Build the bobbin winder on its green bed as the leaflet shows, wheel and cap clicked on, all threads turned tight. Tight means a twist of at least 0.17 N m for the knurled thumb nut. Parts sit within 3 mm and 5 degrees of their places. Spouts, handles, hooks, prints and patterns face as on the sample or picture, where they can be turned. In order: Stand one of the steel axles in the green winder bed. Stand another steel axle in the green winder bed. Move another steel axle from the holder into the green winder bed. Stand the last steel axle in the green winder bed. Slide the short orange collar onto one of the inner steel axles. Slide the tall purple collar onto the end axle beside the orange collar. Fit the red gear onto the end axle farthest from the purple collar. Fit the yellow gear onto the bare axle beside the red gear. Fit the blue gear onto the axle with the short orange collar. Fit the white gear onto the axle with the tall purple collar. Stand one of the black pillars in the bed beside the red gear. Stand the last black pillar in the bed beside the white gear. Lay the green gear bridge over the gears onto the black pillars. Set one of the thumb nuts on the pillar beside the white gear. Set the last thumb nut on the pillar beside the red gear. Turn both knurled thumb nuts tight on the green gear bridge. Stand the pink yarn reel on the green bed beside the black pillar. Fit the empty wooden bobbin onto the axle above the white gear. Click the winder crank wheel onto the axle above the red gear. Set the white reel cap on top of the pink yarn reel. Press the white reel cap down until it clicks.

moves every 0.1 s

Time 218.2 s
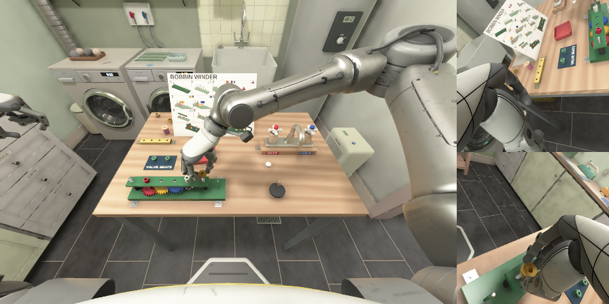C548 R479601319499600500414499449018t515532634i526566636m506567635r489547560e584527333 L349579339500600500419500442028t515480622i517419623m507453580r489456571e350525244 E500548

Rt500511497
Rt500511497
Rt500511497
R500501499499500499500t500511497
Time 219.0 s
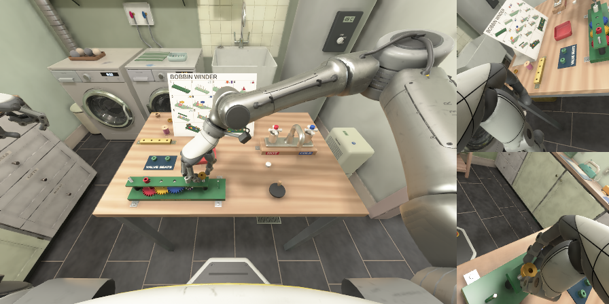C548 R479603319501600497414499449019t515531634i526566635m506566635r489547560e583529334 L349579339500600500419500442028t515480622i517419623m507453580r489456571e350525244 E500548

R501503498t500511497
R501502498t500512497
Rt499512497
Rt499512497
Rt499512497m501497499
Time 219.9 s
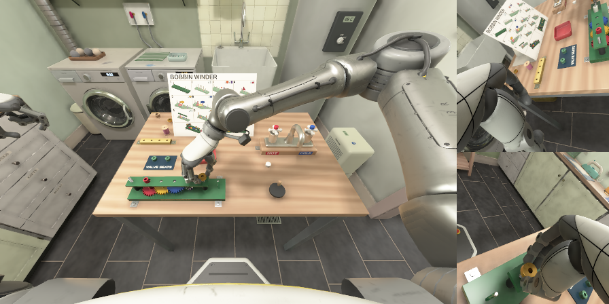C548 R479605319501600499416500446019t515531634i526566635m507567635r489547560e582530334 L349579339500600500419500442028t515480622i517419623m507453580r489456571e350525244 E500548

R501506498501489501500t499512497
R501506499500492500500t499512497
R501505499t499512497
Rt499512497
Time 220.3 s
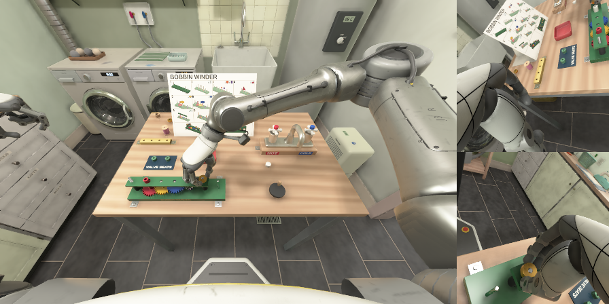C548 R479608319500600500422500437019t515531634i526566635m507567635r489547560e581535335 L349579339500600500419500442028t515480622i517419623m507453580r489456571e350525244 E500548

Rt499512497
Rt499512497
Rt499512497
Rt499512497
Rt499512497 Lt499502503i500496505m500500505
Rt499512497 Lt498510509i502486511m499495524
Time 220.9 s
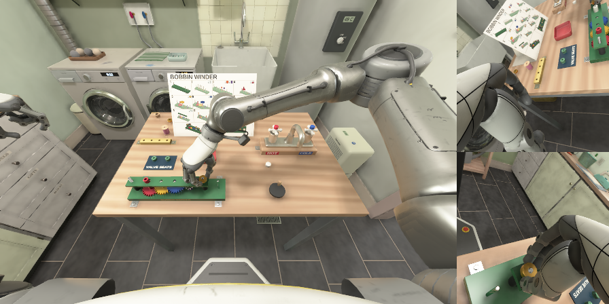C548 R479608319500600500422500438019t515531634i526566635m507567635r489547560e581535335 L349579339500600500419500442030t514481624i516416627m507453583r489456571e350525244 E500548

Rt499512497 Lt495521511i504476511m498477544
Rt499512497 Lt495525507i508478506m499443547
Rt499512497 Lt497520502i506484501m499449531
Rt499512497 Li505492499m502460509
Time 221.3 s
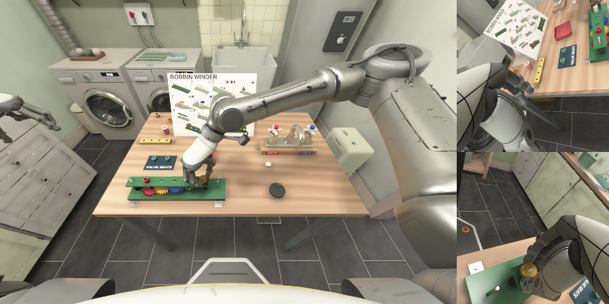C548 R479608319500600500422500438019t515531634i526566635m507567635r489547560e581535335 L349579339500600500419500442097t509508634i524389635m505401636r489456571e350525244 E500548

Rt499512497 Lm502482500
Rt499512497
Rt499512497
Rt500507499i499496499m500498500 L502495499500499500500t501495501i500506501m500505500
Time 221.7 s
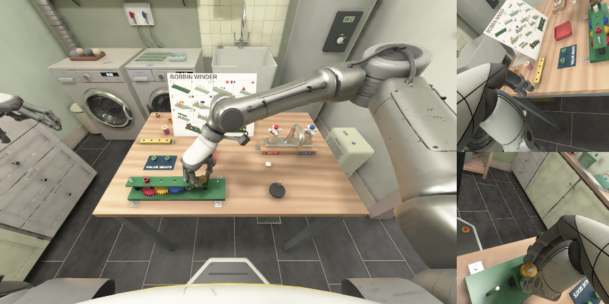C548 R479608319500600500422500438019t515531634i526566635m507567635r489547560e581535335 L349579339500600500419500441104t509510633i526387635m507388635r489456571e350525244 E500548

Rt500501500i500499500m500499500 L504488501500498500500t501492501i500509501m500510500
Rt500499500i500501500m500501500 L509485506500496500500t502490500i500511500m500512500
R501500499 L517489515500495500500t502490500i500510500m500511500
R501496499500501500500t500499500i500501500m500502500e497497500 L525498525500493500500t502491500i500510500m500511500
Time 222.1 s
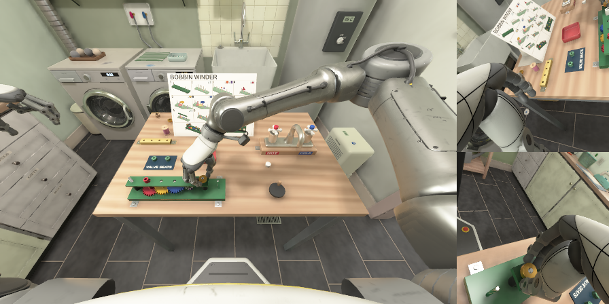C548 R479608319500600500422500438022t515529634i526567635m507568635r489547560e581535336 L353575344500600500423500437079t511497634i525401635m507402635r489456571e349527245 E500548

R501488499500503500500i500501500m500502500e501489498 L532508534500492500500t502490500i500511500m500511500
R501476499500507500500t499496500i500505500m500505500e506479495 L535516538500491500500t502490500i500511500m500511500
R503462500500512500500i500507500m500506500r500498505e511471491 L537520539501490500500t502490500i500511500m500511500
R510453502500516500500t500498500r500497507e518466486 L537521538501490500500t502490500i500511500m500511500
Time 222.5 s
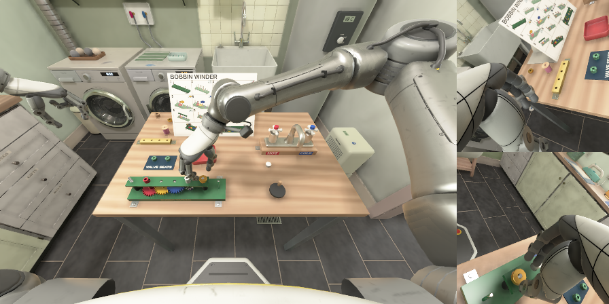C548 R479596319500600500414500448031t514526635i526573635m507573635r489546563e583526333 L367581360500600499432500427053t513485634i525415636m507416635r489456571e348542256 E500548

R519450505500517501500r500497507e528465480 L536521537501490501500t502490500i500511500m500506500
R530457509500518501500r500499506 L536522538502490501500t501491500i500505500m500505500
R540468513500518500500t500501500m499500500 L536523538502490500500t500498500i500504500m500504500
R548480516499518500500r500500503 L536523538501490500500t500497500i500501500m500503500
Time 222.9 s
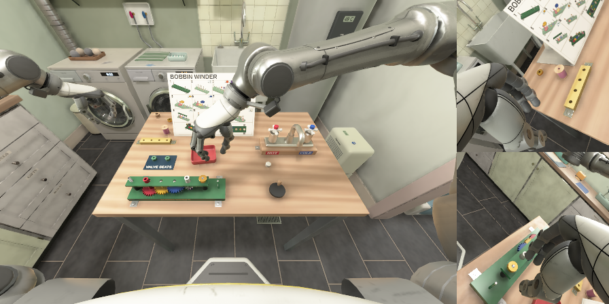C548 R492580324500600500404500472032t515526635i526575636m507575635r489544570e599513323 L381591377500600499443500418037t514477634i525424636m507423635r489456571e351554271 E500548

R552490518499518500500e548494468 L535524538501490500500t500499500i500502500m500501500
R554497519500518500500e545496466 L535524538501490501500t500493499i500504499m500503499r500500498
R553499518500518499500 L535523537501490501500t500499500i501500500m500500501r501500500
R554500518500518499500 L535523537501490500500i500499500m500500501
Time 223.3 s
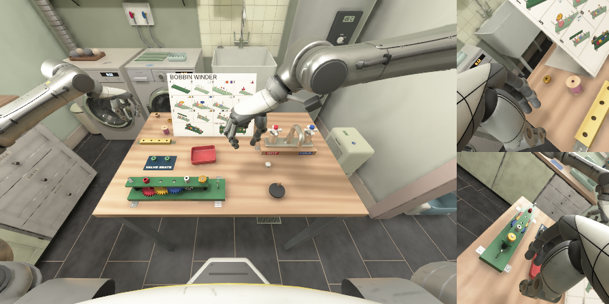C548 R514579332499600499400499498032t515527635i526575636m507575635r489544571e619512308 L395600393500600499455499411032t515473634i526426635m507425635r489456571e358564286 E500548

R554500518500517499500 L534524538501490500500r500500501
R554500519500517499500e532503463 L534525538501490501500
R554499519500518499500e528502463 L535525538501490501500m500500499
R554499519500518499500e525503464 L534525536501491501500
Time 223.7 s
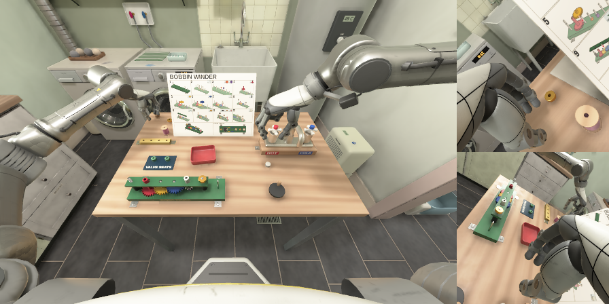C548 R536579341499600499403500524032t515527635i526575636m507575635r489544571e633513292 L409610410500600499468499405034t514475634i525424635m507425635r489456571e370572302 E500548

R554499518501518499500 L531525534501493500500
R553500518501518499500 L526524528501495500500
R553500518500518500500 L517520519
R552499518500516500500 L509514510
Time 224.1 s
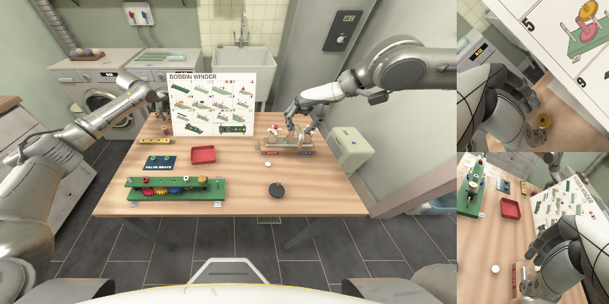C548 R558579349499600499412499548032t515527635i526575636m506575635r489544571e642516277 L419619420500600499474500403034t514475634i525424635m507424635r489456571e383578312 E500548

R549499517500512499500 L502508503
R542499515500508499500
R531499511
R519499507
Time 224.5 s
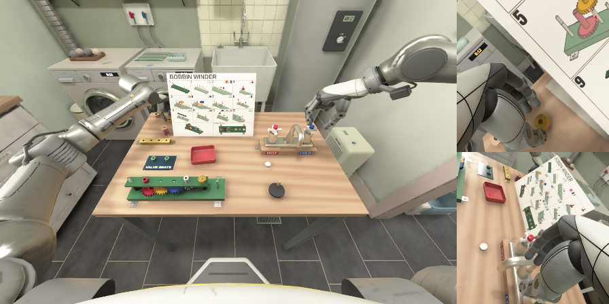C548 R574579355499600499417499556032t515527635i526575636m506575635r489544571e645518270 L419620421500600500474500403034t514475634i525424635m507424635r489456571e384579313 E500548

hold
R501499500
hold
hold
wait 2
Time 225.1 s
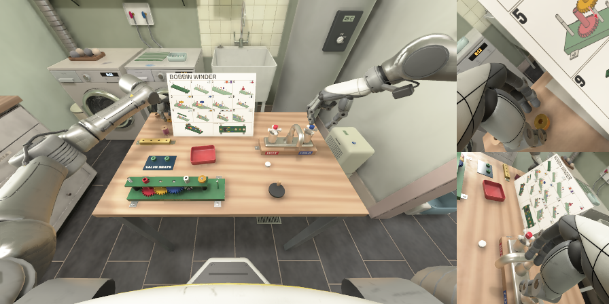C548 R575579356499600499417500556032t515527635i526575636m506575635r489544571e645518270 L419620421500600500474500403034t514475634i525424635m507424635r489456571e384579313 E500548

R498499499 L498499500
Re498496503
hold
hold
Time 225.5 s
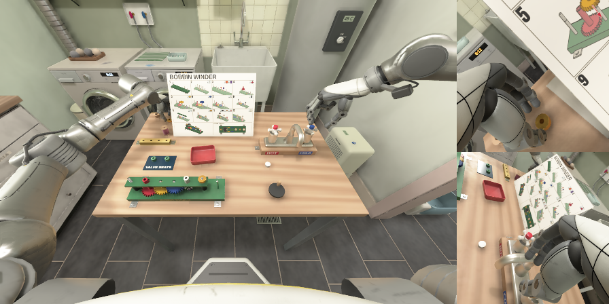C548 R575579356499600500417500556032t515527635i526575636m506575635r489544571e645517270 L418620421500600500474500403034t514475634i525424635m507424635r489456571e385579313 E500548

hold
L500502498
L500505498
L500508498
L500510499
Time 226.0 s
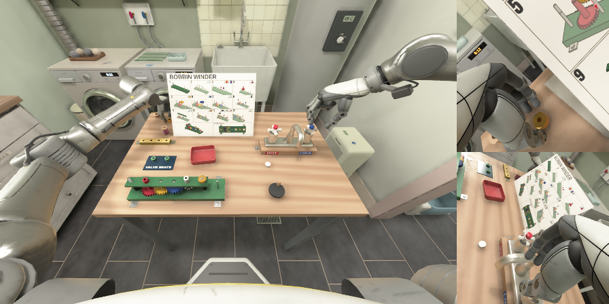C548 R575579356499600499417500556032t515527635i526575636m506575635r489544571e645517270 L418622421500600500474500403034t514475634i525424635m507424635r489456571e385580313 E500548

L500509499
L499506499
hold
hold
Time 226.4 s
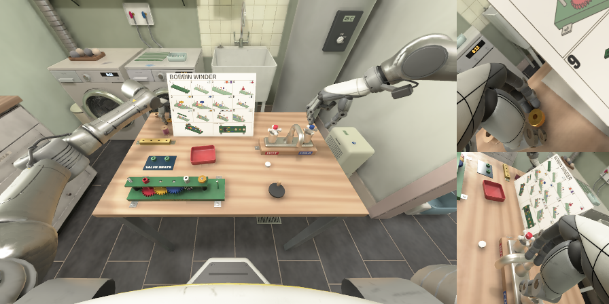C548 R575579356499600499417500556032t515527635i526575636m506575635r489544571e645517270 L418625421500600500474500403034t514475634i525424635m507424635r489456571e385581312 E500548

hold
Lt501497500i500503500m500503500
L500499499500501500500t501495500i500505500m500504500
Lm500504500
L500499499500500500500t501496500i500505500m500504500
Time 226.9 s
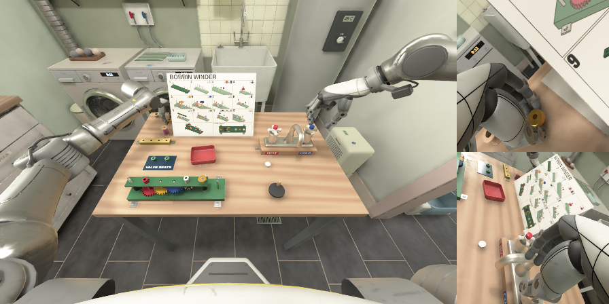C548 R575579356499600499417500556032t515527635i526575636m506575635r489544571e645517270 L418625421500600500473500404026t515471634i525429635m507428635r489456571e385581313 E500548

Lt501496500i500505500m500504500
Li500505500m500504500
Lt500501500i500501500m500504500
Lm500505500
